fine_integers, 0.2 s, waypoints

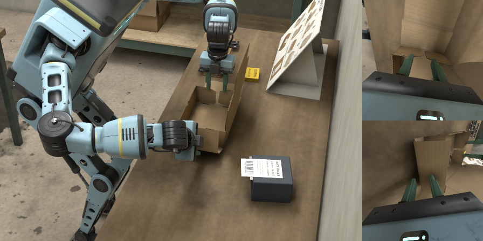R 534 -302 67, 8 71 -70, -17 70 69, 33. L 503 9 79, 1 0 -100, 100 6 1, 45. Base. Camera 920 -1525 1119, -27 75 -60, 94 34 0
53390,-30201,6732,-1864,27654,11492,3286,50261,850,7908,21440,22800,108,4513,0,0,0

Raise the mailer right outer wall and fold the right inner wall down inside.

53441,-27240,8000,-2160,27176,11731,6565,49990,987,6011,21560,22930,-37,4879,-3,0,0
